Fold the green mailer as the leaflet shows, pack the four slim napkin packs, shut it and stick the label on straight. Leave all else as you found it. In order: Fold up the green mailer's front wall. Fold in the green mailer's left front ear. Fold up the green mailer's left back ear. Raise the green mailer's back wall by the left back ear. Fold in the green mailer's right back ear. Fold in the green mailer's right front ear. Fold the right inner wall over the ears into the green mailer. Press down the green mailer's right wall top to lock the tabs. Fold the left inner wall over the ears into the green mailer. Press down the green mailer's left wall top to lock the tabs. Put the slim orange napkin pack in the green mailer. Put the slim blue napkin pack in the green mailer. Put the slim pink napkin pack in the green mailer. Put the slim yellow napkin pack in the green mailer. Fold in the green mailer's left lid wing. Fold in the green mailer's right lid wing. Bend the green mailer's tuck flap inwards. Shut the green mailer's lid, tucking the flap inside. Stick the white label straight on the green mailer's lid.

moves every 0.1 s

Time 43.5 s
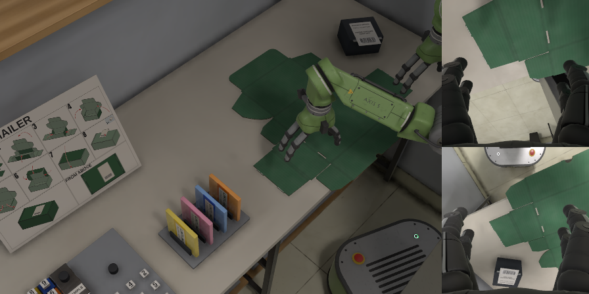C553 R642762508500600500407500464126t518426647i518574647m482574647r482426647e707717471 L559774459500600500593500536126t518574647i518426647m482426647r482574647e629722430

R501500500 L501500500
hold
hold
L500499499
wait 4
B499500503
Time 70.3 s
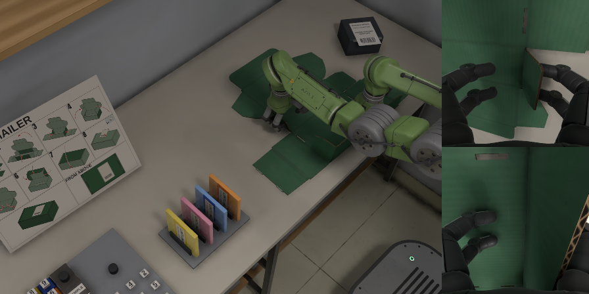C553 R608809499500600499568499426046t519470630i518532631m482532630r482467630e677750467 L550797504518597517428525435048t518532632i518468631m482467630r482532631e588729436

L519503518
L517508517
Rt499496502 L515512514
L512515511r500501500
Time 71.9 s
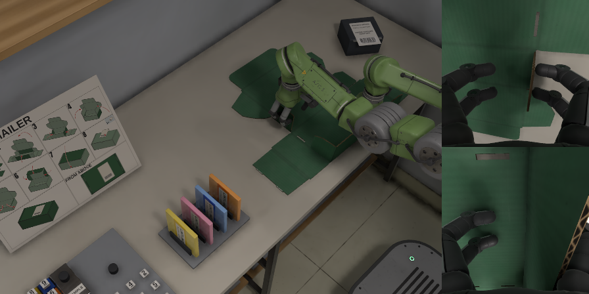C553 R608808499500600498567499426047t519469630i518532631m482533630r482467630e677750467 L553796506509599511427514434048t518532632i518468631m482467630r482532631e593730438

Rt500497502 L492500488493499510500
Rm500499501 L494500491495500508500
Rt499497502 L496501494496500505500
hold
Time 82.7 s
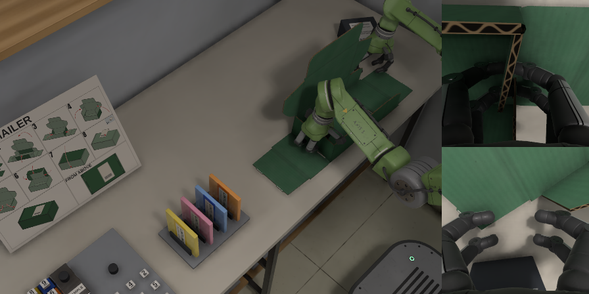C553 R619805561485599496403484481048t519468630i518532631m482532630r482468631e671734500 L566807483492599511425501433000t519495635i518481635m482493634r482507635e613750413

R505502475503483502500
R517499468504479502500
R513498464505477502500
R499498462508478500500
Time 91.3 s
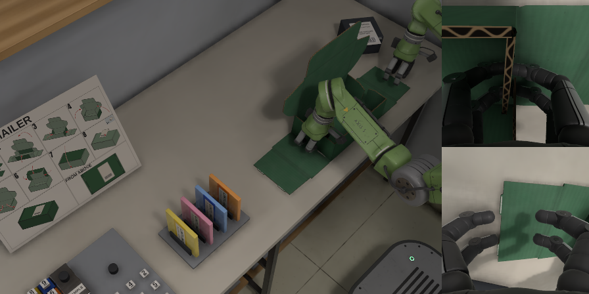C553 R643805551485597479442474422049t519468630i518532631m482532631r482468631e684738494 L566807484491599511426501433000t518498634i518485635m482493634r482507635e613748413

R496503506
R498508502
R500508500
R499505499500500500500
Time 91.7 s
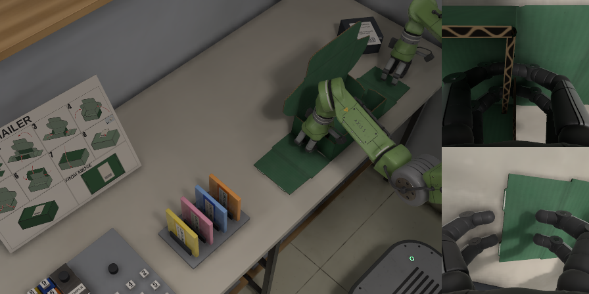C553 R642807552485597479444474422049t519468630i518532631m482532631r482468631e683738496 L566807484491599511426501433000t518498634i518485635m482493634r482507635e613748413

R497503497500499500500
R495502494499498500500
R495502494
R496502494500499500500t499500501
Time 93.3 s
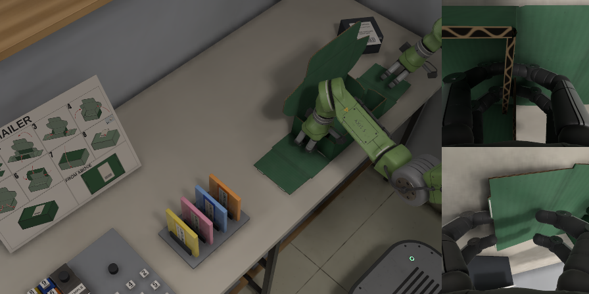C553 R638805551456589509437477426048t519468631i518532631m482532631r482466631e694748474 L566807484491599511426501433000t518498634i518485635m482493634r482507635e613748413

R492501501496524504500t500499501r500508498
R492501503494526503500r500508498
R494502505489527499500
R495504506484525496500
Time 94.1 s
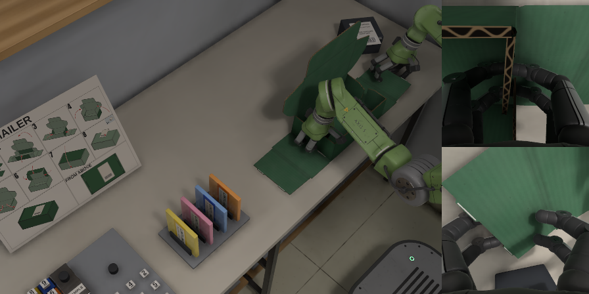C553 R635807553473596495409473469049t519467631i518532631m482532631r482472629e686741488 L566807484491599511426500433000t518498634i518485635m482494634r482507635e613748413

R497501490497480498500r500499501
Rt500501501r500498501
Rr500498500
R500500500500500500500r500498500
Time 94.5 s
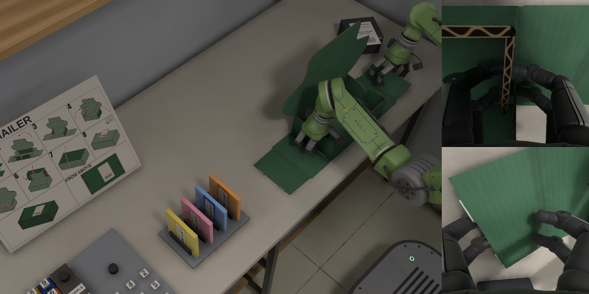C553 R635807551477597488415474454047t518469632i518532631m482532631r482470631e684740490 L566807484491599511426501433000t518498634i518485635m482493634r482507635e613748413

R500499499500498500500r500498500
R501493496499486501500t501499500
R500484493497475503500
R495469491496480504500
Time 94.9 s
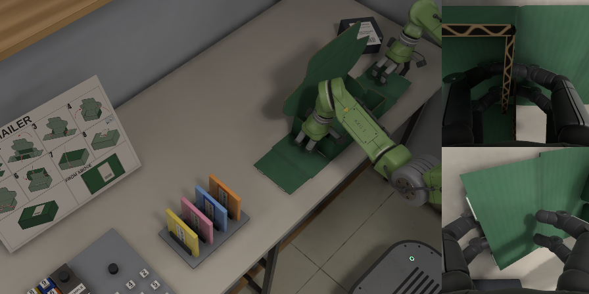C553 R635804549477596482426471439048t519468632i518532631m482532631r482468631e684738491 L566807484491599511426501433000t518498634i518485635m482493634r482507635e613748413

R489458488495492504500t500499500
R483456484495499505500
R479458480494500505500r500501499
R475463476494500505500
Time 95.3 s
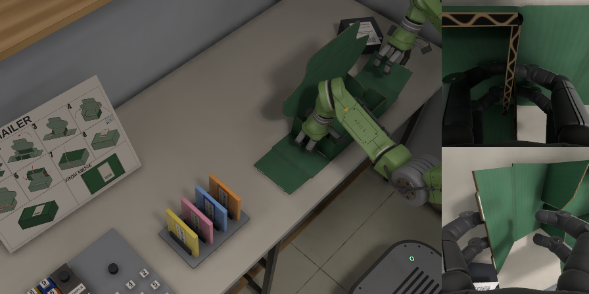C553 R629786543472593475433462437050t519467633i518532631m482532631r482467631e683732491 L566807484491599511426501433000t517498633i518485634m482494634r482507635e613748413

R472469474494500505500r500502499
R470476473494500505500e494494493
R469481472494500505500t499502500e494497493 L503516495
R467487471495500505500e493500492
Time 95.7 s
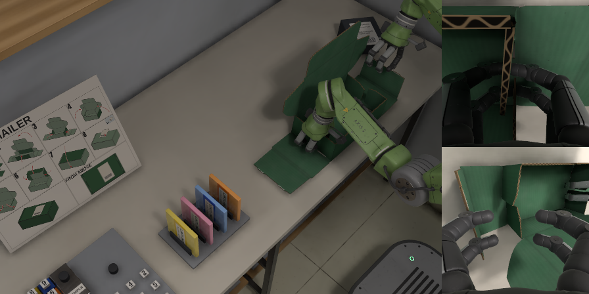C553 R617775531466588468435453440049t519467633i518532631m482532631r482468630e680729488 L566807484491599511426501433000t517498633i518485634m482494634r482507635e613748413

R468493471496500504500t500501499
R471499472497500503500t500500498
R474503475498500502500
R479509481t500500499r500500501
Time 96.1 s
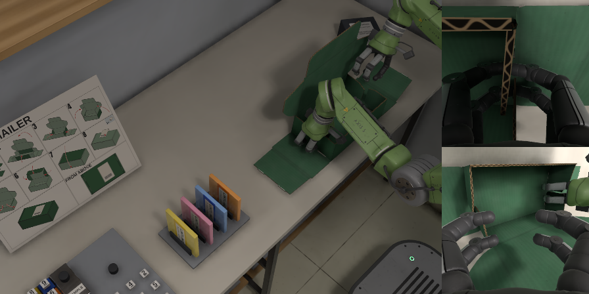C553 R605774520462585464438448442048t518468631i518532631m482532631r482468630e678730484 L566807484491599511426501433000t517498633i518485634m482494634r482507635e613748413

R484513486499500501500
R491513492
R498511498
R506509507
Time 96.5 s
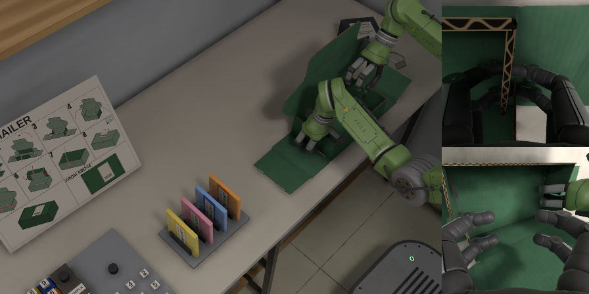C553 R601779516461585463438447442048t518468631i518532631m482532631r482468631e677733483 L566807484491599511426501433000t517498633i518485634m482494634r482507635e613748413

R513509513
R516508515501500499500
R517508516502500498500
R514509513503500497500
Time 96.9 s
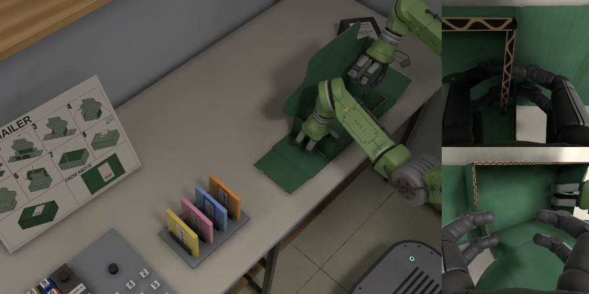C553 R607782522462585464438448442048t518468631i518532631m482532631r482468631e678733484 L566807484491599511426501433000t517498633i518485634m482494634r482507635e613748413

R510511510503500496500
R504514505505500495500
R500517501508500492500
R497519497510500490500
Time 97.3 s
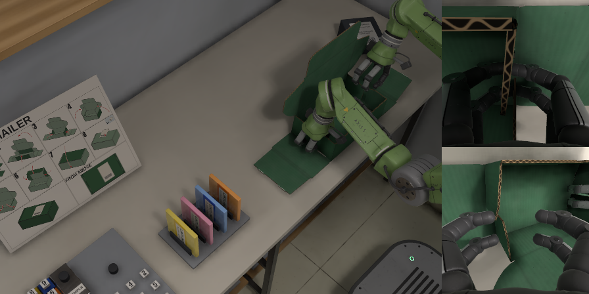C553 R610788525469590471434457438048t518468631i518532631m482532631r482468631e678735484 L566807484491599511426501433000t517498633i518485634m482494634r482507635e613748413

R495517496511500488500
R495517495512500488500
R496515496512500488500
R497514497510500489500
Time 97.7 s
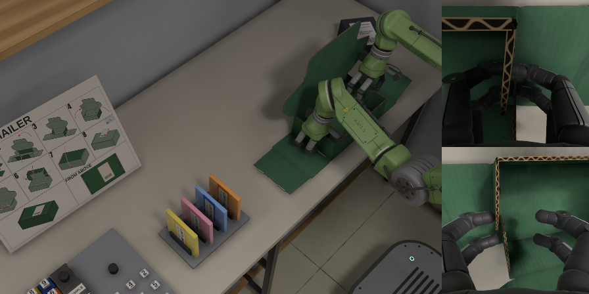C553 R609796523485598486429480433048t518468631i518532631m482532631r482468631e674736480 L566807484491599511426501433000t517498633i518485634m482494634r482507635e613748413

R498512499509500491500
R499512500507500494500
R500511500504500496500
R500506499502500498500
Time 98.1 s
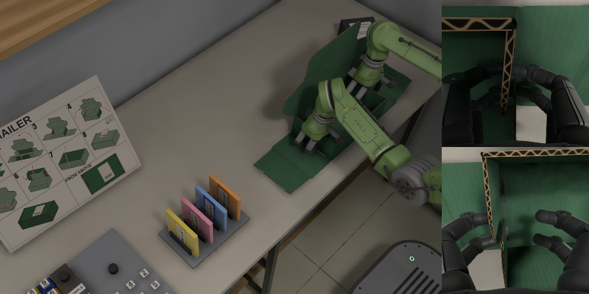C553 R609800524495600496427494432048t518468631i518532631m482532631r482468631e672737479 L566807484491599511426501433000t517498633i518485634m482494634r482507635e613748413

hold
R499500500
hold
R500501500500500499500t500502500i500497500m500497500r500502500
R502505502501500498500t500504500i500495500m500495500r500504500
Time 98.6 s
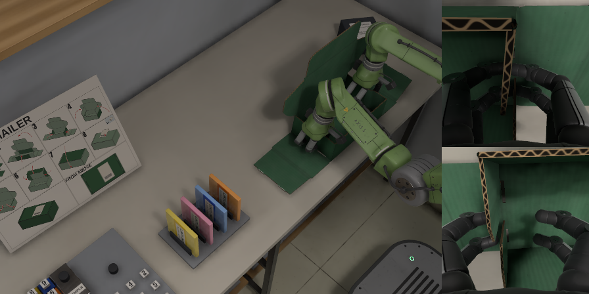C553 R609801523496600496427495432048t518468631i518532631m482532631r482469631e672737479 L566807484491599511426501433000t517498633i518485634m482494634r482507635e613748413

R504510504502500497500t500504500i500495500
R505512506503500497500t500504500i500495500m500495500r500505500
R506511506t500505500i500495500m500495500r500505500
R505507505i500495500m500495500r500505500
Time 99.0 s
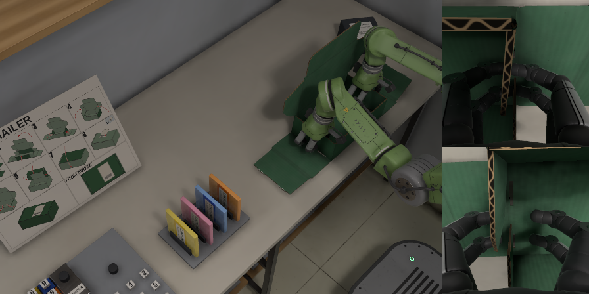C553 R611805526500600499427499431036t518474631i518526631m482526631r482474631e671738479 L566807484491599511426501433000t517498633i518485634m482494634r482507635e613748413

R504504503t500503500i500495500m500495500r500505500
Rt500502500i500495500m500495500r500505500
Rt500502500i500495500m500495500r500505500
Rt500503500i500495500m500495500r500505500
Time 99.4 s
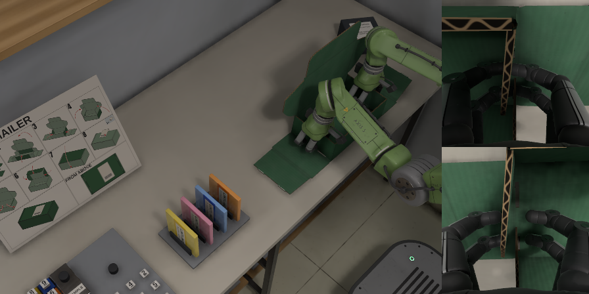C553 R612806527500600500427499431027t518477631i518520631m482520631r482480631e672739479 L566807484491599511426501433000t517498633i518485634m482494634r482507635e613748413

Rt500504500i500495500m500495500r500505500
Rt500504500i500495500m500495500r500505500
Rt500504500i500495500m500495500r500505500
Rt500504500i500495500m500495500r500506500
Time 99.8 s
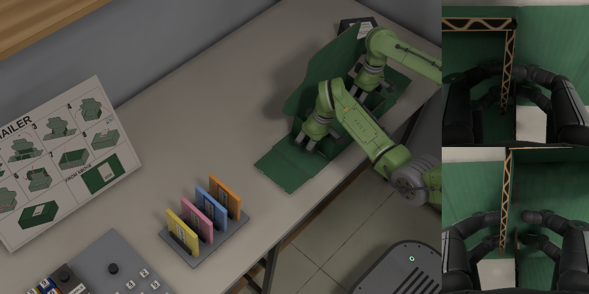C553 R612806526500600500427500431016t518482631i518514631m482514631r482486631e672739479 L566807484491599511426501433000t517498633i518485634m482494634r482507635e613748413

Rt500504500i500495500m500495500r500506500
Rt500505500i500495500m500495500r500506500
Rt500505500i500495500m500494500r500506500
Rt500505500i500495500m500494500
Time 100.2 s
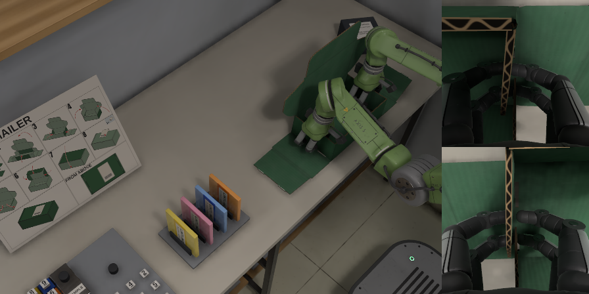C553 R612806526500600500427499431005t518487631i518508631m482509631r482492631e672739479 L566807484491599511426501433000t517498633i518485634m482494634r482507635e613748413

Rt500505499i500496500m500500499r500501499
Rt500502500
Rt500507495i500489492m500486491r500514491
Rt500514489i500479483m500475482r500524482
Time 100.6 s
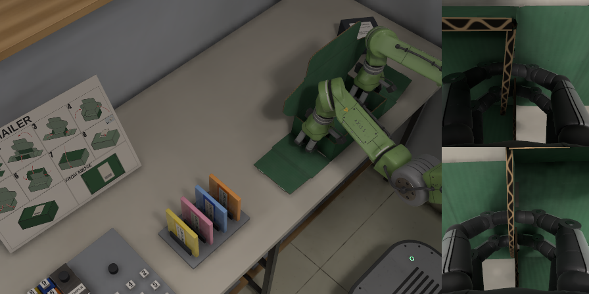C553 R612806526500600500427499431000t518491631i518505630m482508631r482493631e672739479 L566807484491599511426501433000t517498633i518485634m482494634r482507635e613748413

Rt500519484i500473475m500470474r500529474
hold
Rm500470475
hold
Lt500494497i500508499m500507497r500492497
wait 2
R500499501
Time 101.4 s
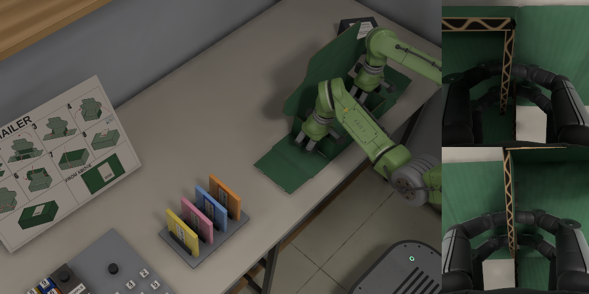C553 R612806526499600500427499432000t518491630i518505630m482507631r482493631e672739479 L566807484491599511426501433000t517498633i518484634m482493634r482507635e613748413

R500497501
R500497500
R500497500
hold
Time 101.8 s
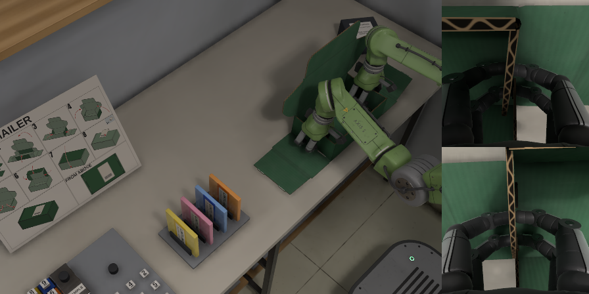C553 R612805526499600500427499432000t518491630i518505630m482507631r482493631e672739479 L566807484491599511426501433000t517497633i518484634m482493634r482507635e613748413

hold
hold
L503514496497500499500t500497499i500505500m500504499r500496499
L502512497495499497500t500501500i500501500m500501500r500499500
L502510498494499496500i500499500m500499500r500501500
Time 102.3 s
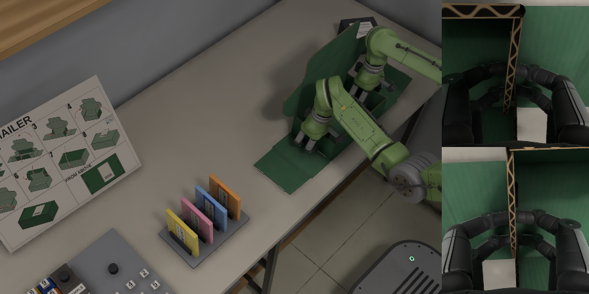C553 R612805526500600500427500432000t518491630i518505630m482507631r482493631e672739479 L566807484494600507426500432000t517499633i518484633m482492634r482508635e612747414

L502508499494499496500t500501500i500498501m500498500r500501500
L502505499495499496500t500502501i500497502m500498500r500502500
L501502500496499496500t500503501i500496502m500497500r500503500
L501502499497500498500t501513501i500492500m500493498r500509498
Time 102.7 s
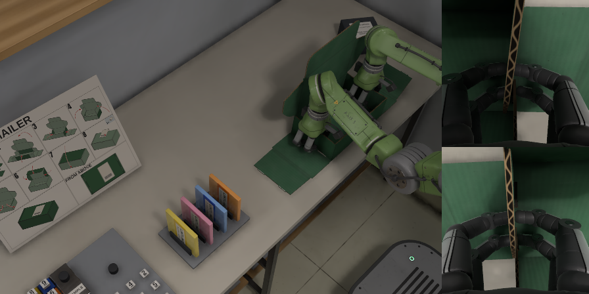C553 R612805527500600500427500432000t518491630i518505630m482507631r482493631e672739479 L566808484500600501427500432003t518502633i518482633m482490634r482509634e609745419

R501499500 L501502499t501518499i500490498m500491497r500511497
Li500491498m500493497r500509497
Ri500473474 Lt500510497i500494498m500499499r500502498
Lr500498500
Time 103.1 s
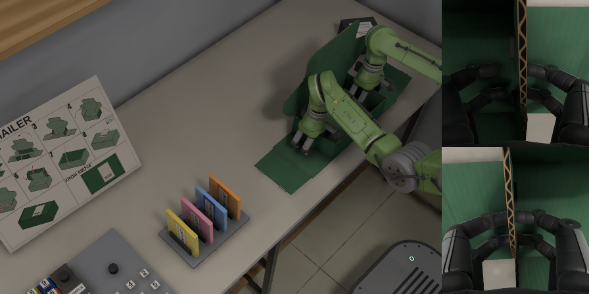C553 R612805527500600500427500432000t518491630i518505630m482507631r482493631e672739479 L566808484500600500427500432029t518519631i518473630m482483631r482518631e609744419

Lt500498499i500505500m500503500r500496500
Lt500496501i500511501
Lt500496501i500511501m500501500
Lt500495497i500507496m500510495r500490495
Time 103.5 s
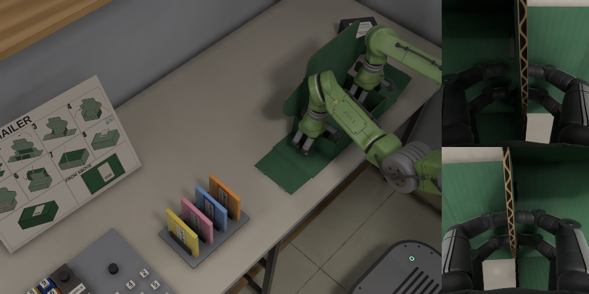C553 R612805527500600500427500432000t518491630i518505630m482507631r482493631e672738479 L566808484500600500427500432017t518515631i518483631m482486631r482514631e609744419

Lt500487492i500515489m500519487r500480487
L501499499t500484489i500520485m500523483r500476483
L501498498t500491496i500511494m500516491r500484491
Lt500499501i500501501m500511496r500489496
